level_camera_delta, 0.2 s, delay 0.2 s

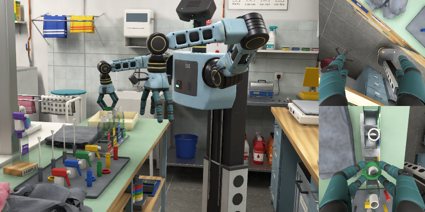R -270 377 2206, 9 99 14, 98 -7 -16, 25, tips 19 -20 131, 19 21 131, -19 21 131, -19 -21 131. L -6 236 1263, 0 100 0, -44 0 90, 112, tips 19 66 131, 19 -66 131, -19 -66 131, -19 66 131. Base. Camera 599, 0 16 99, 100 -2 0

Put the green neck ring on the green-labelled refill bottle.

R522498622506500497485t500502500i500495498m500494498r500506498 L500500500500500500500 B500500500
